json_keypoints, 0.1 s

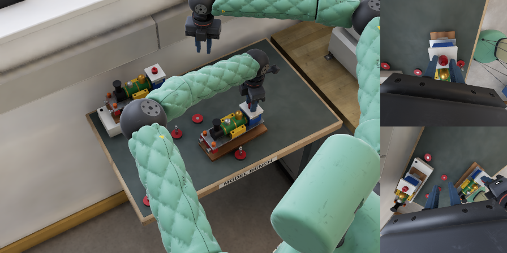R 835 -388 301, 0 0 -100, -80 -59 0, 23. L 635 -422 148, -1 1 -100, -89 45 1, 29. Base. Camera -73 438 1552, 45 -37 -81, -67 -74 -4
{"right": {"points": [834.8, -387.8, 421.1, 852.4, -374.9, 301.2, 817.5, -400.7, 301.1]}, "left": {"points": [635.9, -422.4, 268.2, 613.1, -410.6, 148.4, 657.3, -432.7, 148.0]}, "base": [0.0, 0.0, 0.000]}

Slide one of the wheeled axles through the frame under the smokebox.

{"right": {"points": [835.0, -387.6, 421.0, 852.6, -374.7, 301.1, 817.7, -400.5, 301.0]}, "left": {"points": [636.1, -422.4, 268.2, 613.6, -409.8, 148.4, 657.0, -433.4, 148.0]}}
